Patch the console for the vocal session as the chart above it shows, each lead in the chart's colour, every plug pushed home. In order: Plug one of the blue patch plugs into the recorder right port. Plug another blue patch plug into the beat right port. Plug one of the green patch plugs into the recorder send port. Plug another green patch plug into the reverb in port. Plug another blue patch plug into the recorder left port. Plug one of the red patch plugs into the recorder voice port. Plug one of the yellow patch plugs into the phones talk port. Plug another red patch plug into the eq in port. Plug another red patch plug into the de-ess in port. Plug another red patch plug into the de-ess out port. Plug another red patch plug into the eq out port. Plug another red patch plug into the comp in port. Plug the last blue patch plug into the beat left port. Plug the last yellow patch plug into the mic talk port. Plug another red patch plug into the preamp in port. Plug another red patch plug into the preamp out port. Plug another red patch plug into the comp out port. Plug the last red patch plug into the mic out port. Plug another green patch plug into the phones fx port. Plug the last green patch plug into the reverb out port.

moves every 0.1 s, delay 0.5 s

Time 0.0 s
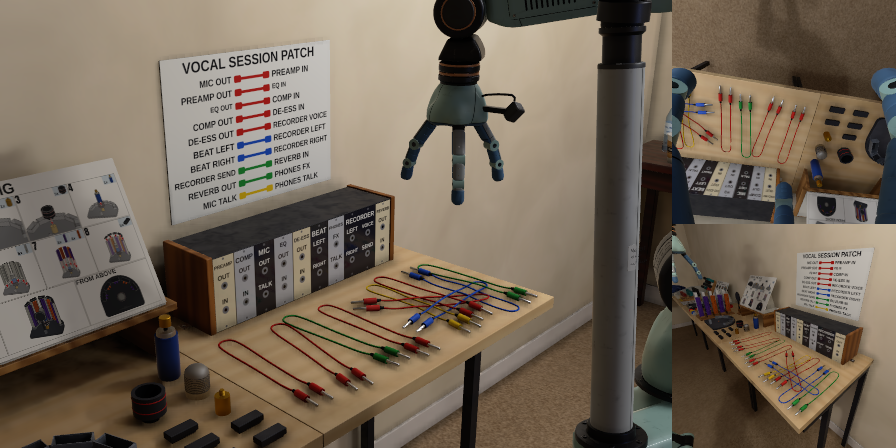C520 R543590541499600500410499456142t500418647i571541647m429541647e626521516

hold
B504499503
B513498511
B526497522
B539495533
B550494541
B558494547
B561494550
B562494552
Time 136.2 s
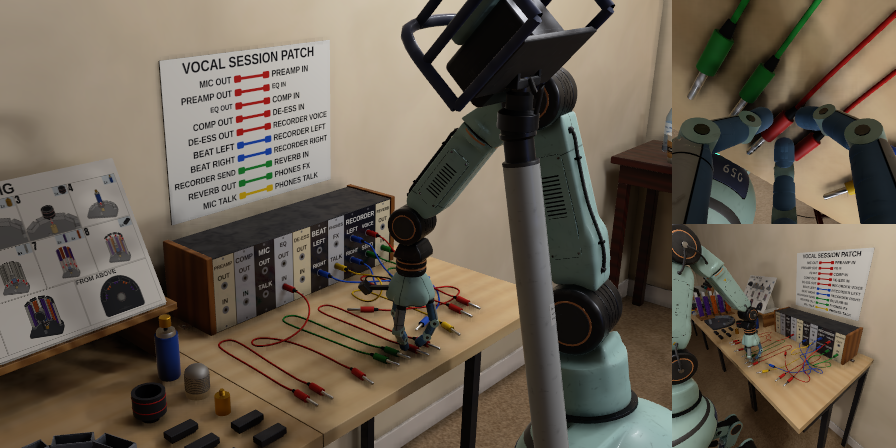C520 R534695607500600500552500585022t500481647i517510647m484510646e581566578

R500502500t500505500i496497500m504497500
Rt500505498i494496497m506496497
Rt500516491i481488487m519488487
Rt500526483i470482475m530482475
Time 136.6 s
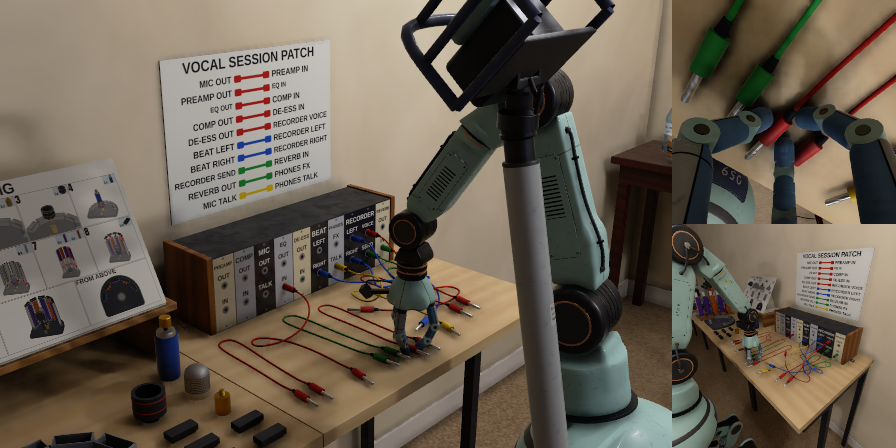C520 R534696607500600500552500585022t500481646i517510647m484510646e581566578

Rt500530480i470480473m528481474
Ri474480476m520481480
Rm519480481
Rt500527482m518479481
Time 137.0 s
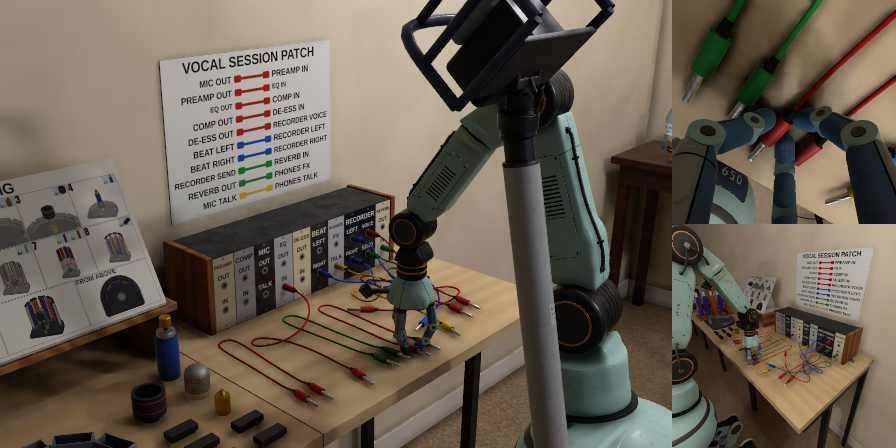C520 R534696607500600500552500585014t500484647i513508646m488508646e581566578

hold
Ri476479477
R500499500
R500497500t500528481m517478481
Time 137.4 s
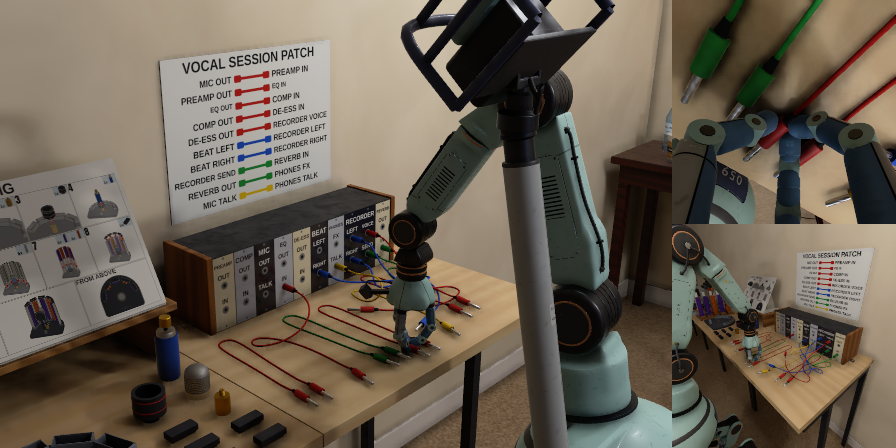C520 R534696607500600500552500585007t500486645i508508643m496508642e581566578

R500492500t500528482i479480481m514479485
R500488500500499500500t500522487i485483488m507482492
R499484501500494500500i486483488m506482492
R498480502500487500500t500524485
R496476504500478500500t501521487i483489487m508480489
R494474506500469499500
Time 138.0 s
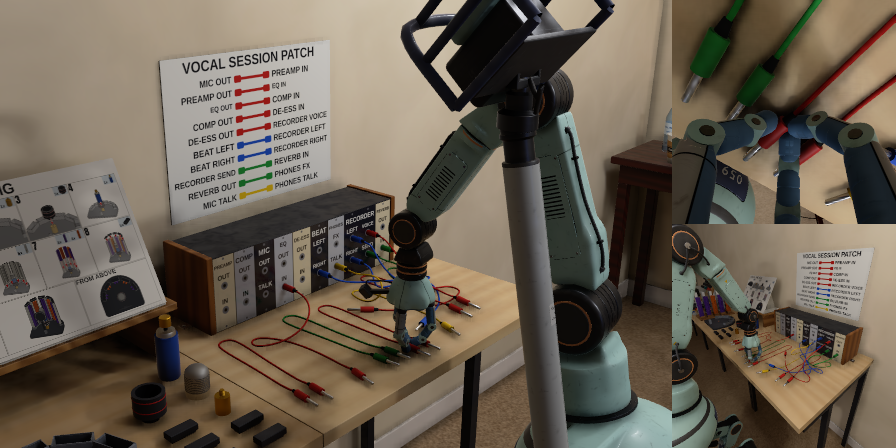C520 R534695607500600500552500585006t500486645i508507643m496508642e582565577

R489473511500462499500t501524485i481486484m511478486
R485472516499457500500t501526483i480483481m516477482
R482477521499455500500t501529480i478481477m520476478
R479482524500454500500t501529480
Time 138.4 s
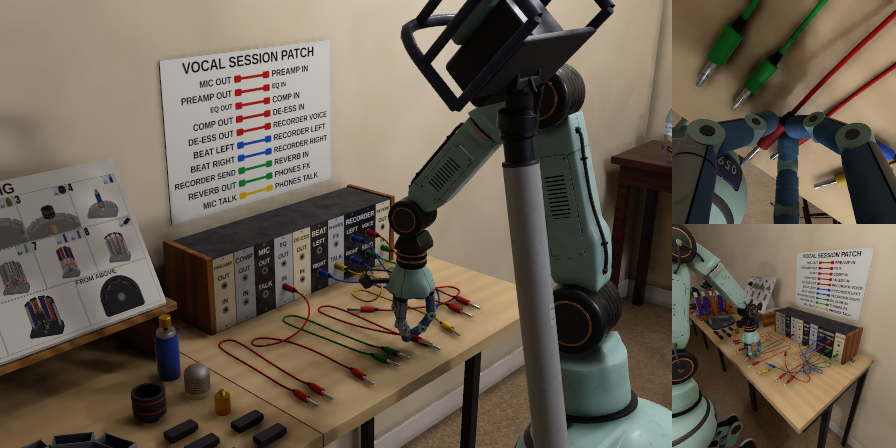C520 R534687608500600500539500592005t500486645i507506644m495507644e587564574

R476488527500454500500t501527482
R475493528500454500500t501526482m519475478
R475497529500453500500
R475500528500454500500i479480478m519475479
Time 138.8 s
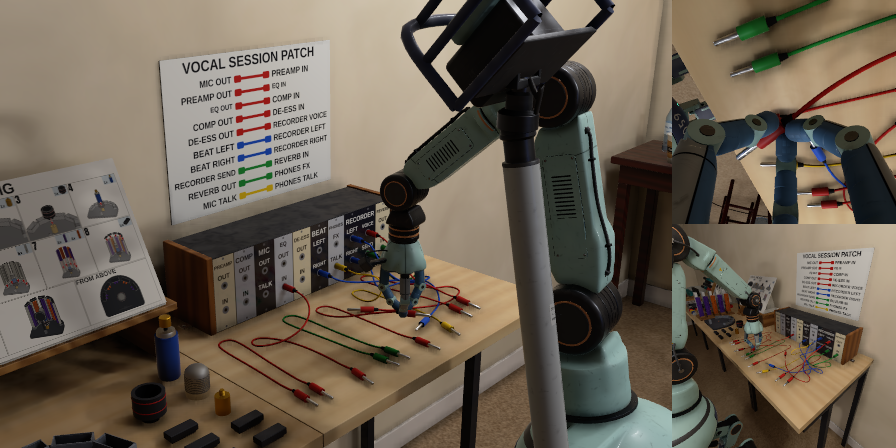C520 R529675613500600500482500598005t500487645i504508643m493507644e588564574

R475503528500454500500
R475506528500455500500
R475509527500455501500i481479478m519476479
R476510527500453501500
